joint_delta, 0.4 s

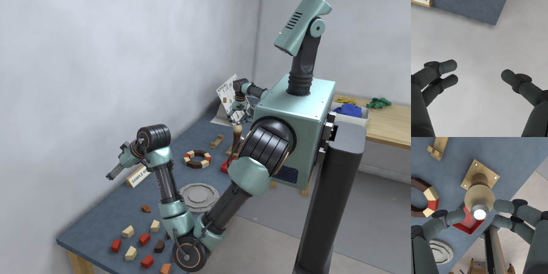R joints 24 51 57 46 -92 121, 460 -641 220, 0 0 -100, -82 -57 0, 36, tips 0 -27 130, 12 26 131, -12 26 131. L joints 18 25 136 25 -104 -60, 533 276 455, 72 -4 -69, -11 98 -17, 61, tips 0 39 138, 12 -38 139, -12 -38 139. Torso joints 945. Base. Camera -75 843 1028, 39 -77 -50, -89 -46 2

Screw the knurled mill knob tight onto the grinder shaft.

R471528573532481545501t500499501i500501499m500501500 L499502501501500501499t500499499i500500500m500500500 B500500500
